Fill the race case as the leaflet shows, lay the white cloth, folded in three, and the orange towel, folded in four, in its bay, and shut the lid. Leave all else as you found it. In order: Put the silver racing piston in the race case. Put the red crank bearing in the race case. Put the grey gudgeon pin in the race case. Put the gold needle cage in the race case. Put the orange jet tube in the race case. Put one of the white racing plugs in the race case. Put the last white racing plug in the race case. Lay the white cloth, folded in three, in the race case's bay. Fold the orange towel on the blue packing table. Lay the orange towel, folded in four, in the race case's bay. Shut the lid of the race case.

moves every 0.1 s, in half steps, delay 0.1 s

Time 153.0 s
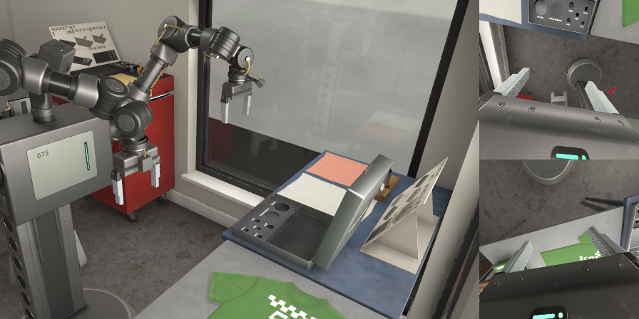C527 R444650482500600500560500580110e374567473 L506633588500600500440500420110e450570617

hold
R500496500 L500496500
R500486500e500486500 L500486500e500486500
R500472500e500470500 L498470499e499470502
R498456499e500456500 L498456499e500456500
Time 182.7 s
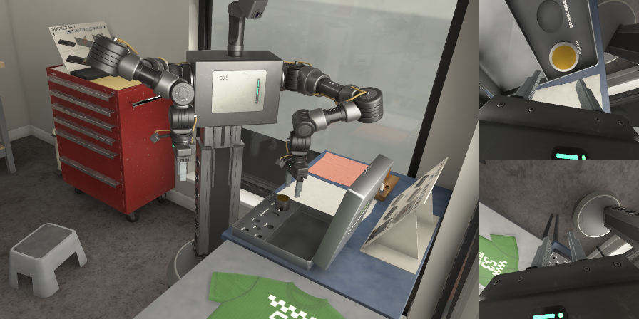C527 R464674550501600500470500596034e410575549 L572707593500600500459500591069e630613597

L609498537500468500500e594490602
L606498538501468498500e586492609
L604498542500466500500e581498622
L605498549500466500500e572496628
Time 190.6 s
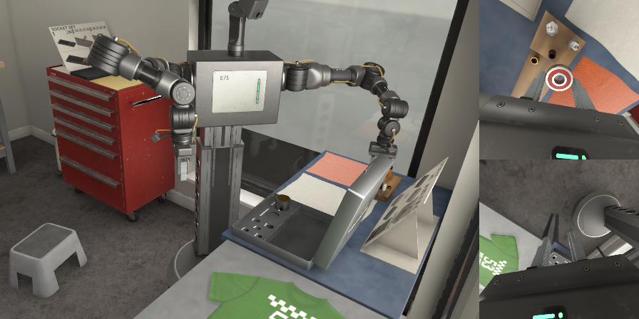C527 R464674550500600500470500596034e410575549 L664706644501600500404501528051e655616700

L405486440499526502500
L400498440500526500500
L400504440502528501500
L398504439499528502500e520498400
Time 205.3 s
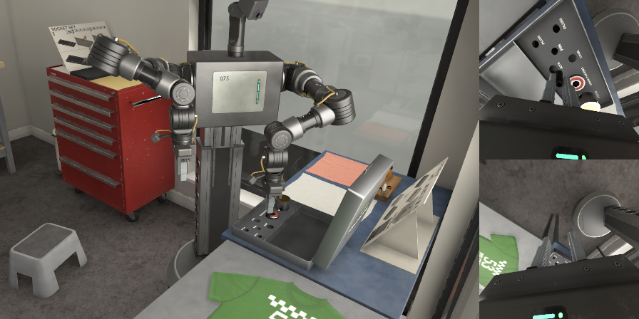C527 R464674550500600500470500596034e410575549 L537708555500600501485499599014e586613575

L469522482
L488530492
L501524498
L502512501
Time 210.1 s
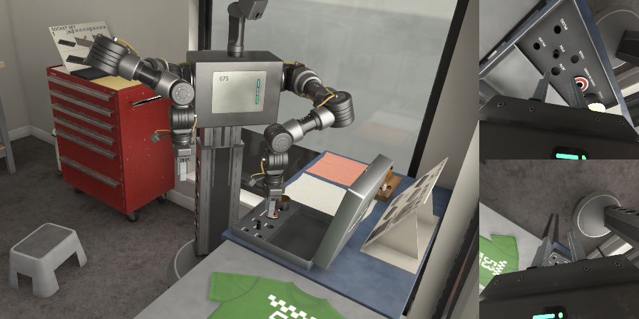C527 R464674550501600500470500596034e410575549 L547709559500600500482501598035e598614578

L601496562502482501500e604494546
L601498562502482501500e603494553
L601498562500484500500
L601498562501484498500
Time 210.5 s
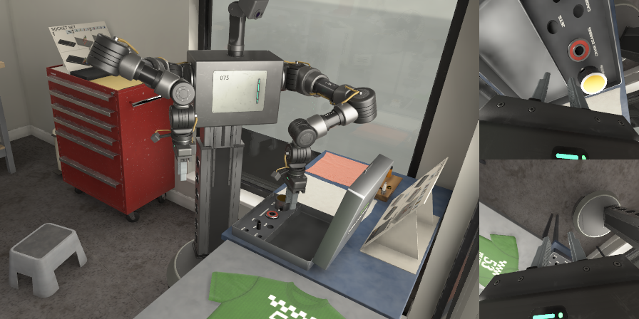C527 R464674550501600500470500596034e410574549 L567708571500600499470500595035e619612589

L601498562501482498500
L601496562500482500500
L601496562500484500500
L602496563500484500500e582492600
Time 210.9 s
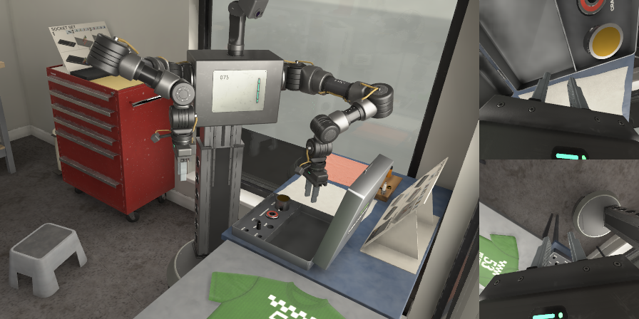C527 R464674550501600500470500596034e410575549 L588708584500600499459501591035e638612606

L602496561503484499500e577488604
L601496562503482499500e571492612
L601496562500482500500e561496619
L601500562500482500500
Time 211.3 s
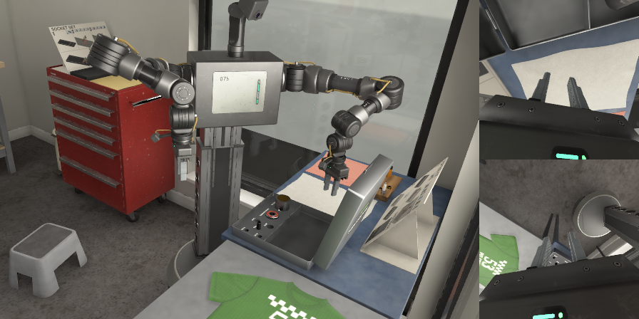C527 R464674550501600500470500596034e410575549 L609707597500600500448500585035e653611629

L602496561500484500500
L602496563501484498500
L601496562501484498500
L599496562500482500500
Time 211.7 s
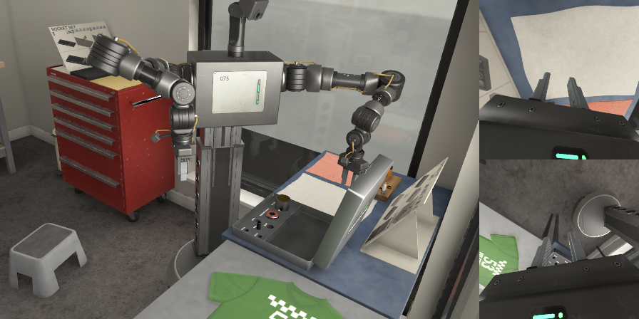C527 R464674550500600500470500596034e410575549 L629706609500600500438500579035e660612655

L601496562500482500500
L601498562501482498500
L600496560501484498500
L602496561501484498500
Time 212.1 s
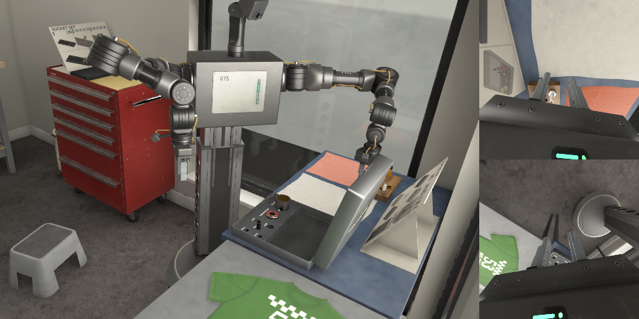C527 R464674550500600500470500596034e410575549 L650705622500600500429500571035e661614677

L602496561500482500500
L601496562500482500500
L598500559501484498500
L594506557501484498500
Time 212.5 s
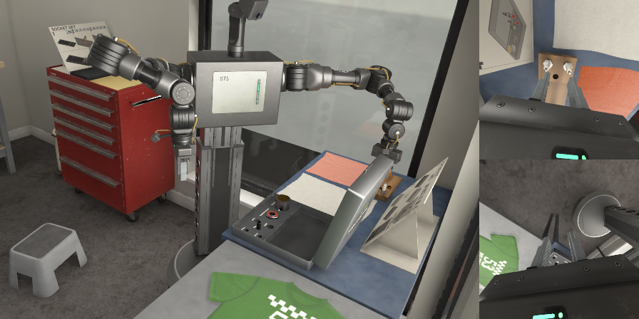C527 R464674550500600500470500596034e410575549 L671705635499600500421499562035e658616690

L576520545501488498500
L552536531501492498500
L527544514499496497500
L509538505
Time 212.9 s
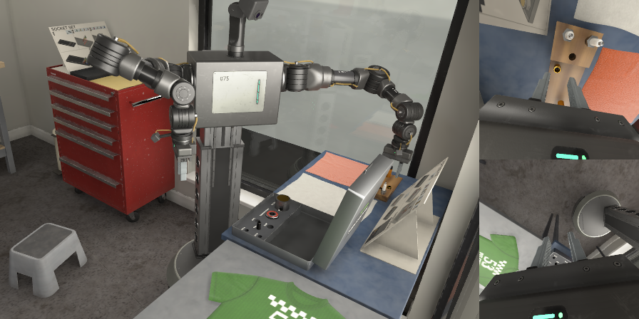C527 R464674550500600500470500596034e410575549 L682711642500600500417500556035e658617691

L502524501
L500510500
hold
hold
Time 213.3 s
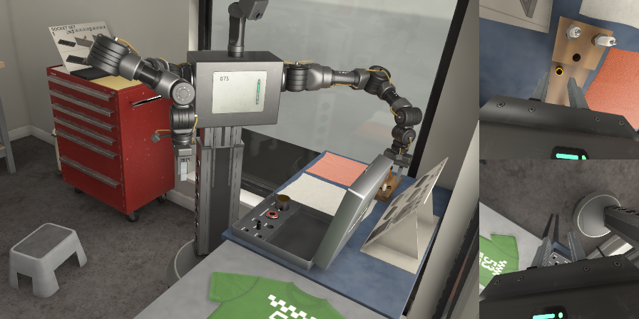C527 R464674550500600500470500596034e410575549 L683714642500600500417500556035e658617690

hold
L500514500
L500528500
L501538503
L502540501
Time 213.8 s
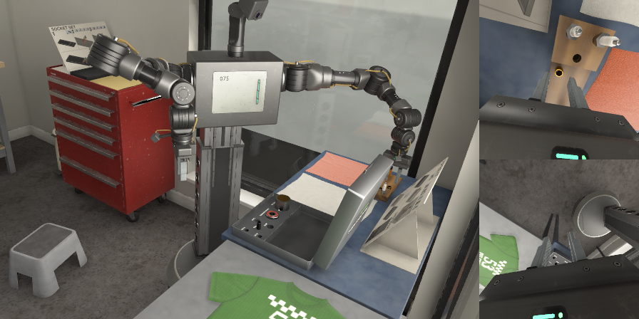C527 R464674550500600500470500596034e410575549 L683718642500600500417500556035e659618688

L500536500
L500528500
L500516500
hold
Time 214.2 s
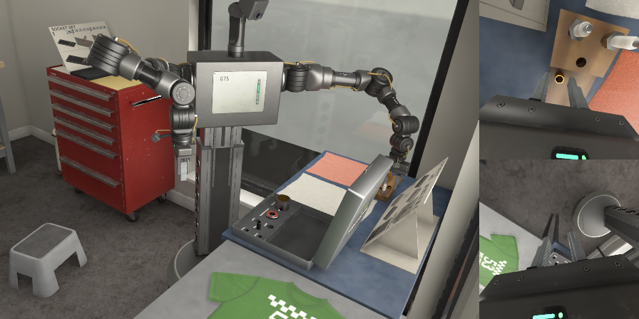C527 R464674550500600500470500596034e410575549 L683725642500600500417500556035e659619685

hold
L500498500500500500474
hold
hold
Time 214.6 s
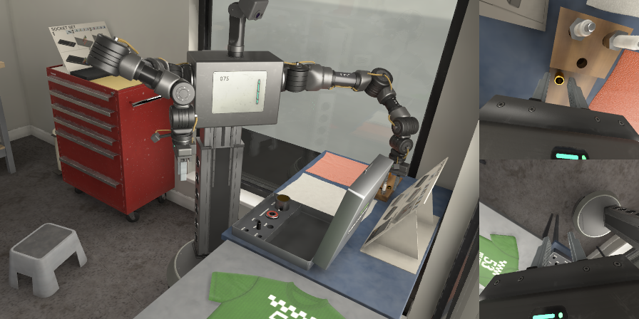C527 R464674550500600500470500596034e410575549 L683725642500600500417500556019e659619685

L498500499
hold
hold
hold
L500484500
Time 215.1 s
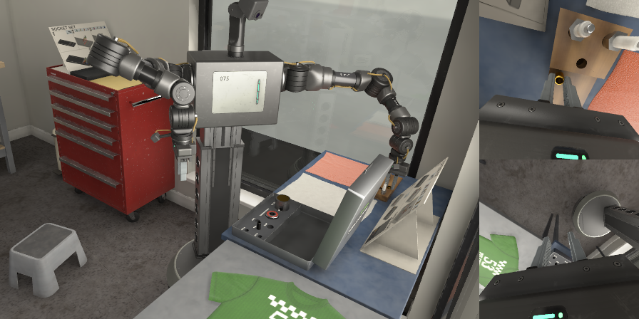C527 R464674550500600500470500596034e410575549 L683725642500600500417500556017e659619685

L498464499
L493442496
L484430492500502500500
L466424483502506501500
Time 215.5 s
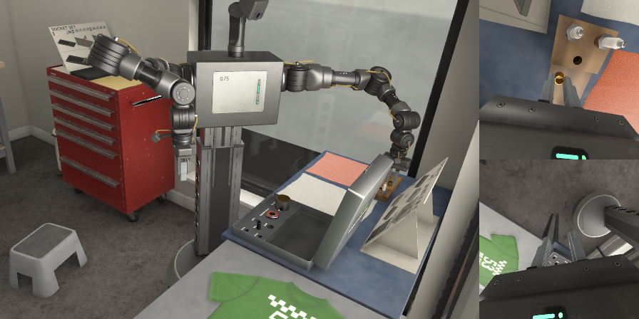C527 R464674550500600500470500596034e410575549 L681715641500600499417501556017e658617690

L447428473502510501500
L423444461502514501500
L407466453500516500500
L399484446500518500500
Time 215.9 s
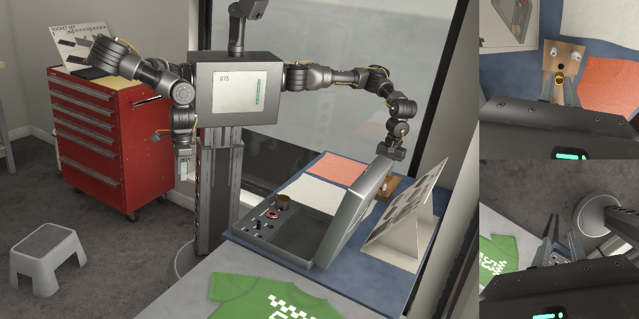C527 R464674550500600500470500596034e410575549 L668703634501600500423501563017e658616691

L396494445501520503500
L396500445501520503500
Re500500500 L395502446499518502500e510490422
L397500447499518502500
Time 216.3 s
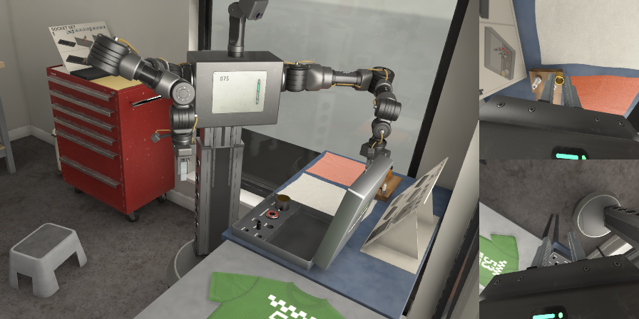C527 R464674550500600500470500596034e410575549 L646703623500600500432500573017e661615678

L398498446499518502500
L395500446502518501500
L394500444500520500500e489490376
L396500445500520500500e481480369
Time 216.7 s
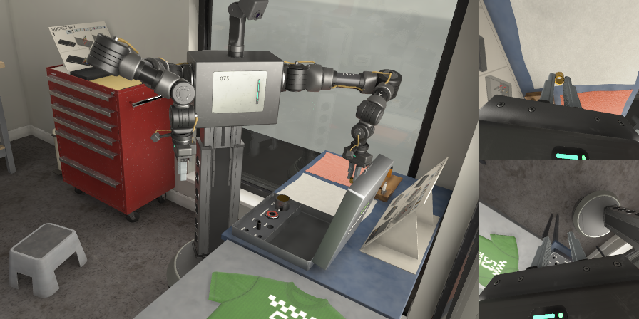C527 R464674550500600500470500596034e410575549 L625703612501600500442500582017e660613656

L395500446499518502500e468478365
L397498447499518502500
L397498447499520502500
L397500447502520501500
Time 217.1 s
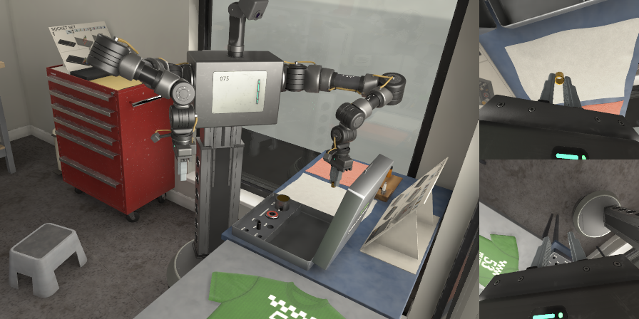C527 R464674550500600500470500596034e410575549 L604703601500600500454501589017e653610628

L395500446502518501500e425482370
L398500446500518500500e414472378
L398498446498518499500e408482390
L397498447499518502500e410492407
